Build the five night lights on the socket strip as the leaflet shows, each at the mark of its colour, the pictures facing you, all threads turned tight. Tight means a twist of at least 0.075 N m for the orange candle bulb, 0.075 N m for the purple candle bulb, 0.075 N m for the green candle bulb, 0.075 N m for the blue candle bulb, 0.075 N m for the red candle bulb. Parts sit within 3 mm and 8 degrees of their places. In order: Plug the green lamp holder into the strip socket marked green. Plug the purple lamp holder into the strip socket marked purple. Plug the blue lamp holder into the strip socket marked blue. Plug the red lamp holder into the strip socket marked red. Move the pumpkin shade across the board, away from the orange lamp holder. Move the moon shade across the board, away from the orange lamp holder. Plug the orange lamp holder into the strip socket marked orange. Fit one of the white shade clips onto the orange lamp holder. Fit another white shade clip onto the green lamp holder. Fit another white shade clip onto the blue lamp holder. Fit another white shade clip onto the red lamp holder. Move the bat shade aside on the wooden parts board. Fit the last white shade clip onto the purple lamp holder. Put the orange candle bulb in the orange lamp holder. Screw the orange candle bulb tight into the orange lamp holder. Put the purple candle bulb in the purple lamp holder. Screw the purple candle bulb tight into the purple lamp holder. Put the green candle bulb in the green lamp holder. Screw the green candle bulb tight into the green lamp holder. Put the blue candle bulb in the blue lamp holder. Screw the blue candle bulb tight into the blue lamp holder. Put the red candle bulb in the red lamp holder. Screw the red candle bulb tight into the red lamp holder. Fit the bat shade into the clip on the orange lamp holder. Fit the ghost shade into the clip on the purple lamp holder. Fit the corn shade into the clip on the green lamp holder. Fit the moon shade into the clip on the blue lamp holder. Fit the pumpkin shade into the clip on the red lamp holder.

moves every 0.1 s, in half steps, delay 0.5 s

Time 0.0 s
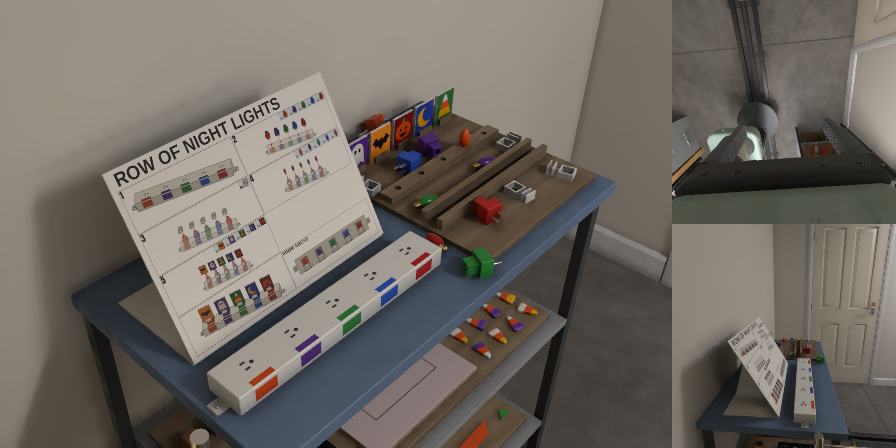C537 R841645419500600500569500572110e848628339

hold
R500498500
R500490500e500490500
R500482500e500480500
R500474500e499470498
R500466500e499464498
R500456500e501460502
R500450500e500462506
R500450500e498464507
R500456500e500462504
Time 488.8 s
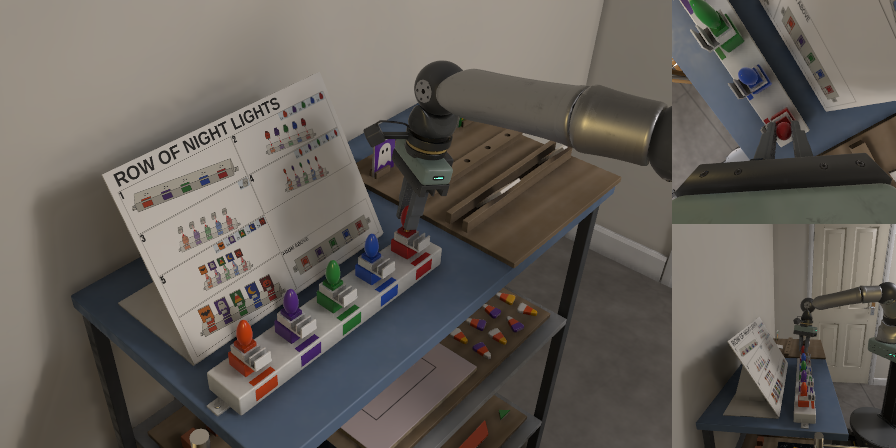C537 R528686497483598494468500595020e601614437

R501502502500578500500e491532488
R501502502500578500500
R501502502500580500500
R501502502500580500500e489532504
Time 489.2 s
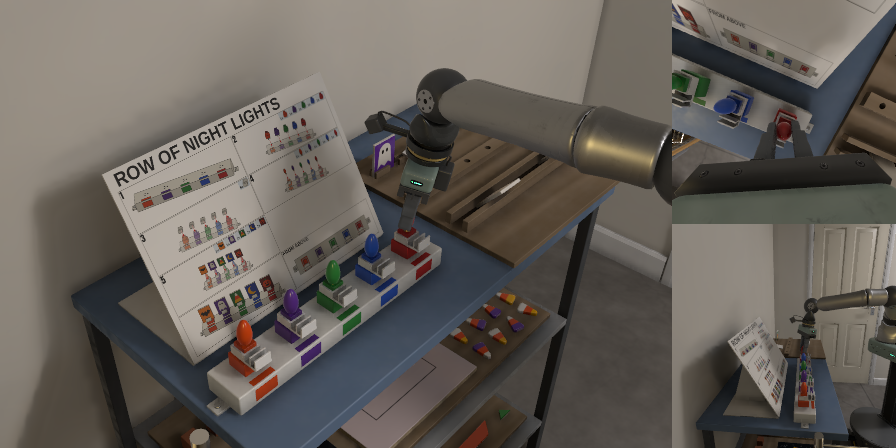C537 R528686497483598506534500594020e601618430

R501502502500578500500
R501502502501578502500
R501502502499578503500e488524518
R500502500498578501500
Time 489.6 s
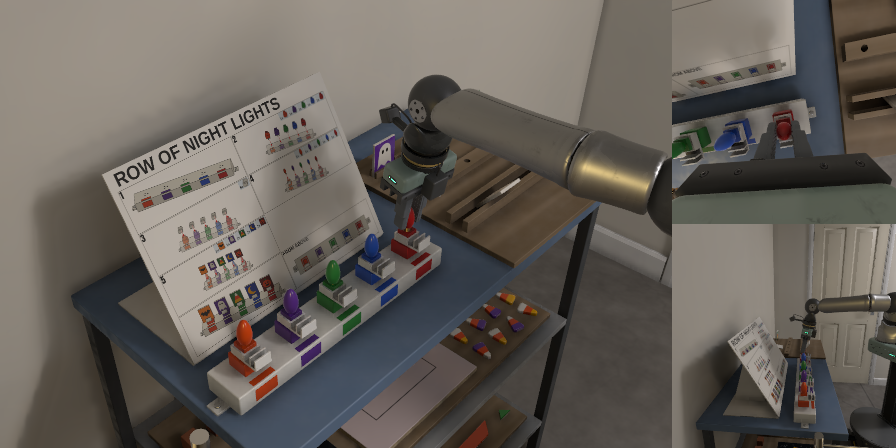C537 R528686498489598514577500564020e599625427

R500502500500578500500
R500502500501578502500e487516528
R500502500501578502500
R500502500501576502500
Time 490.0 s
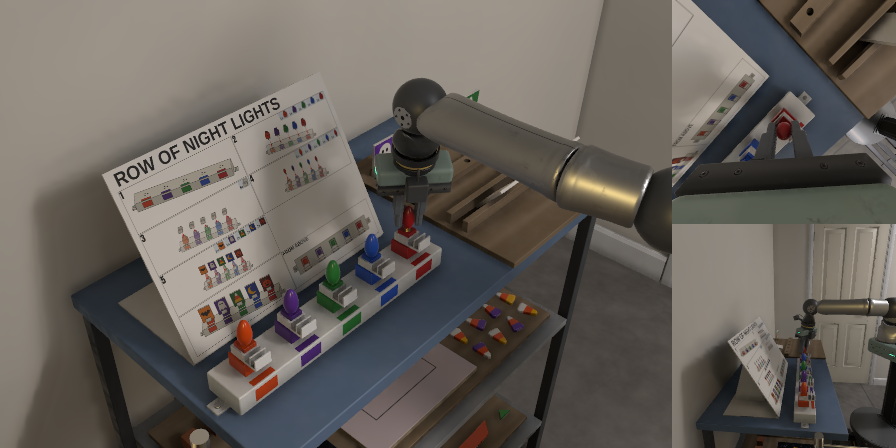C537 R528686498499598518600500509020e597630429

R500502500501570502500
R498502501501552502500e495508519
R498502501500534500510
R500502500500516500500
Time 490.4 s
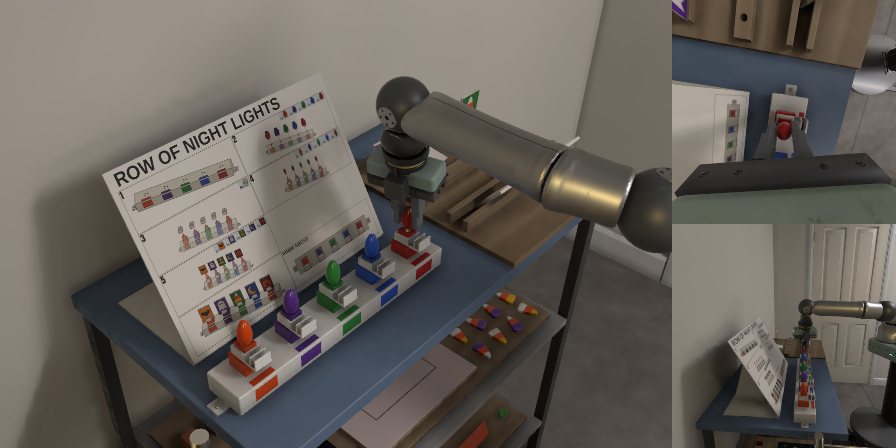C537 R529686498510598515583500444020e595634434

R500502500501504502500
R500500500
hold
hold
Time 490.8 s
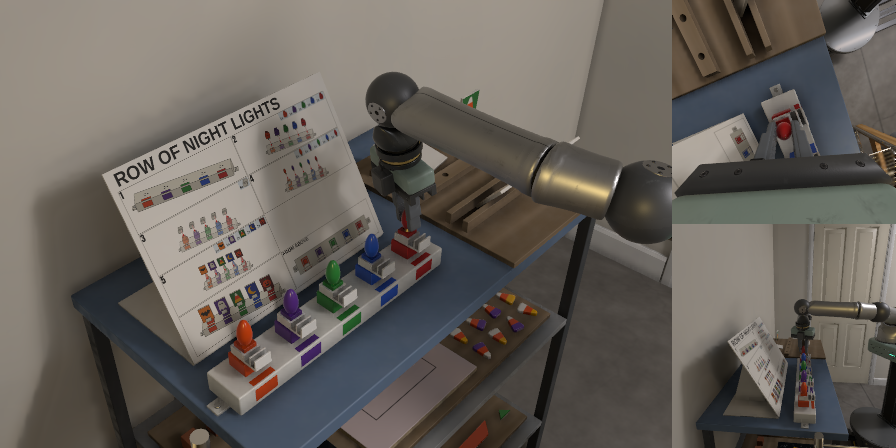C537 R529686497516598508546500411020e593636440

hold
R499498498500486500500
R499498498497468499500
R499500498497444499500e505498481
